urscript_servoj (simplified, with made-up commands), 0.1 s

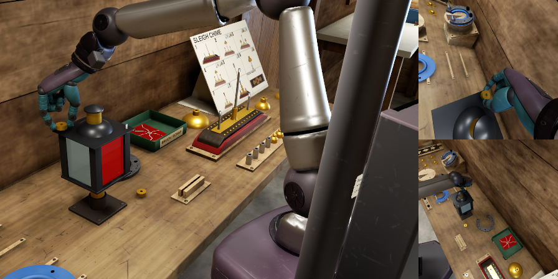R joints 7 28 37 86 9 41 -43, 545 265 233, -1 0 -100, 49 87 0, 9, tips 9 29 125, 20 61 125, 7 45 70, -10 42 61, -21 40 56. Torso joints 646. Camera -295 596 665, 65 -60 -46, -64 -76 8
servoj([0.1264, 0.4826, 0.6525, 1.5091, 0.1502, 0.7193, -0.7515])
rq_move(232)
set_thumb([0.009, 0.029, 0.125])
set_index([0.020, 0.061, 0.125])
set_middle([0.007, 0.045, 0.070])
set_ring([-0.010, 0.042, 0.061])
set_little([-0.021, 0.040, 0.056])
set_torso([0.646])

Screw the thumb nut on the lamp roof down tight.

servoj([0.1257, 0.4822, 0.6517, 1.5093, 0.1495, 0.7189, -0.7503])
rq_move(255)
set_thumb([0.019, 0.040, 0.122])
set_index([0.016, 0.052, 0.122])
set_middle([0.007, 0.045, 0.069])
